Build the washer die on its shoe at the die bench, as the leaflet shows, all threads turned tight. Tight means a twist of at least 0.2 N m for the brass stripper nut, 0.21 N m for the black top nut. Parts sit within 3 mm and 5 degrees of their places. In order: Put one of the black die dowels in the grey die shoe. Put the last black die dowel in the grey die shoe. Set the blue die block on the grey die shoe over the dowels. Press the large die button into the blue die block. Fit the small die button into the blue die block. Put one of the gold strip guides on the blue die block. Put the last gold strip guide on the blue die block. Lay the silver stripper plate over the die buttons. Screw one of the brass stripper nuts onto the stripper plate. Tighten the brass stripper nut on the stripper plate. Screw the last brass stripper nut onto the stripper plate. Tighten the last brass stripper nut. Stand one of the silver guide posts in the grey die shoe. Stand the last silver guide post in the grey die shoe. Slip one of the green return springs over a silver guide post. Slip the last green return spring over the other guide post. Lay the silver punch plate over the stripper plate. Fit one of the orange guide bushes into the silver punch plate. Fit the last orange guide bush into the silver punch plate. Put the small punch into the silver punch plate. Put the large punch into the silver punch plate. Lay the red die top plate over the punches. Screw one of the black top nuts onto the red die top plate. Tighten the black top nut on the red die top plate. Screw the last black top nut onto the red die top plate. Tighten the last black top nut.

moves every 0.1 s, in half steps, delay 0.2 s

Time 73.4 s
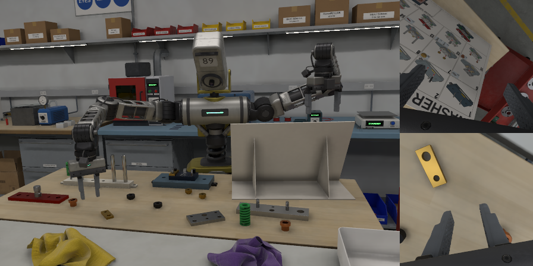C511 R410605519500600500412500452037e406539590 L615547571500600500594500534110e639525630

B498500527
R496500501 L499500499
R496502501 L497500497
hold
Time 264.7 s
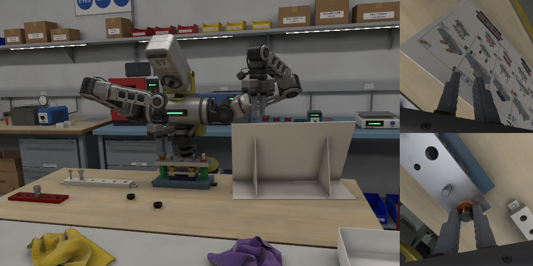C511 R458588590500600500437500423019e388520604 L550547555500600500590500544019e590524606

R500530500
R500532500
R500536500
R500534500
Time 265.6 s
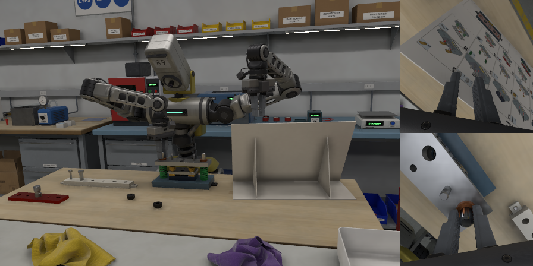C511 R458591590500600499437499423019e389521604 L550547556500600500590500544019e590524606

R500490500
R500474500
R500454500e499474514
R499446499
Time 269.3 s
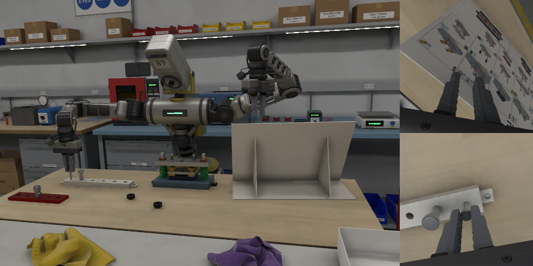C511 R360604597500600500403500525013e345547668 L550547555500600500590500544019e590524606

hold
R500498500
R500484500
R500464500
R501434499
R506410500e503472494
R527396500e503464486
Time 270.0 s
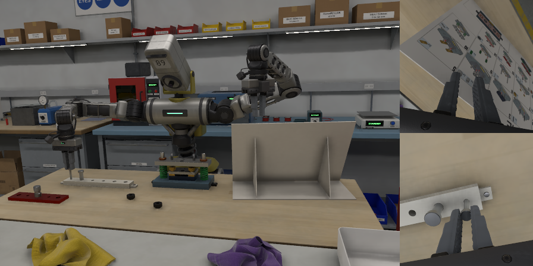C511 R360599597500600500403500525013e346546668 L550547555500600500590500544019e590524606

R552394498
R587404494
R612418492
R626450493e522440442
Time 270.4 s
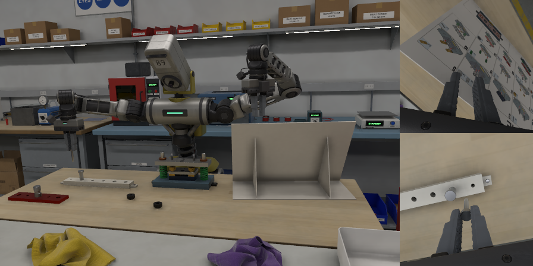C511 R368576597500600500403500525013e347537662 L550547555500600500590500544019e590524606

R629478493e528442439
R629494493e534446434
R631500492e542448427
R631502492e553448422
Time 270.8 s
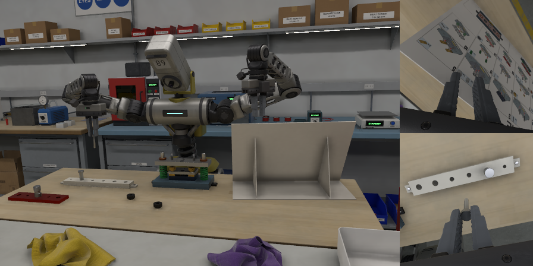C511 R395566595499600500403499525013e353524648 L550547555500600500590500544019e590524606

R631504492e565448419
R631502492e576452420
R631502492e587456423
R632502490
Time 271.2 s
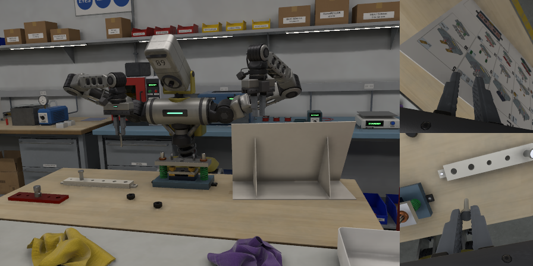C511 R424566593499600500403499524013e366512630 L550547555500600500590500544019e590524606

R632502490
R632502490
R631502492
R622512491
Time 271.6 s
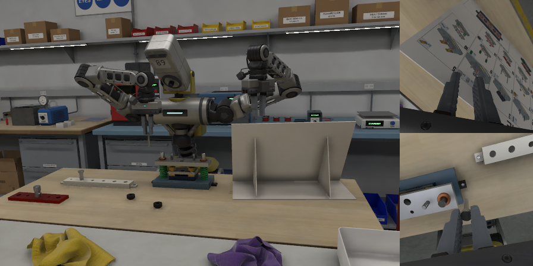C511 R452567590499600500403499525013e389505615 L550547555500600500590500544019e590524606

R608526491
R575540494
R541550495
R517542495
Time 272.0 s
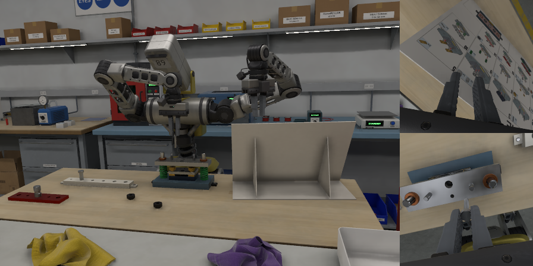C511 R477570589499600501403499525013e409505607 L550547555500600500590500544019e590524606

R503528497
R500514500
hold
hold
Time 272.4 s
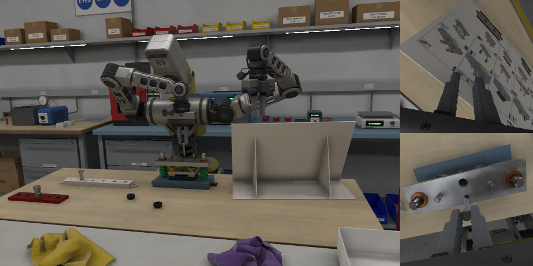C511 R480578588500600500403500525013e411507604 L550547555500600500590500544019e590524606

hold
R500504497
R499506496
R500508497
R500510500
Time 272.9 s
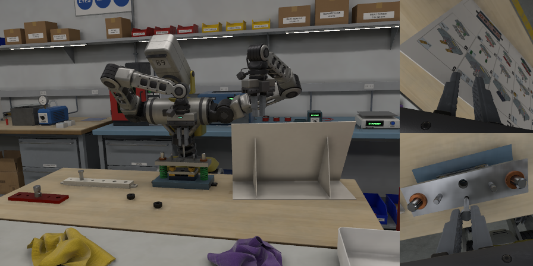C511 R480579588500600500403500525013e411508604 L550547555500600500590500544019e590524606

R500512500
R500512500e504498502
R500512500
R500510500
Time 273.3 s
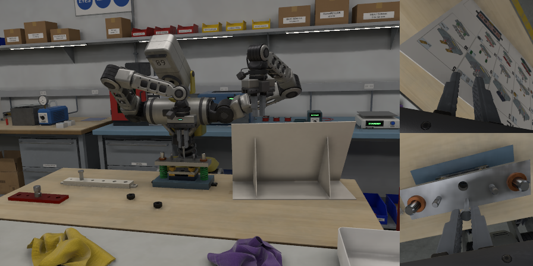C511 R480582588500600500403500525013e412508604 L550547555500600500590500544019e590524606

R500510500
R500510500
R500510500
R500512500
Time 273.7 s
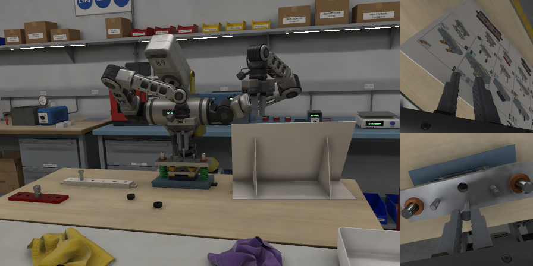C511 R480584588500600500403500525013e412509603 L550547555500600500590500544019e590524606

R500512500
R500510500
R500510500
R500512500
